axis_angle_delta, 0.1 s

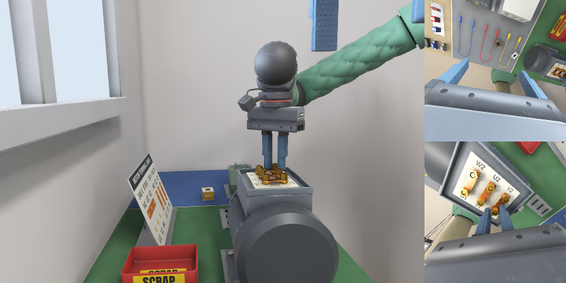R 663 -75 230, 0 0 -100, 72 -70 0, 20. L 734 350 431, 0 0 -100, 0 -100 0, 110. Base. Camera 861 558 389, -10 -98 -16, -99 11 -3

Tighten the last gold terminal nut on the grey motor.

right position: 0.0 0.1 0.1; rotation: 0.00 0.00 1.00 28.5
left position: 0.0 0.0 0.0; rotation: 0.61 -0.79 0.05 0.1
base: 0.0 0.0 0.0
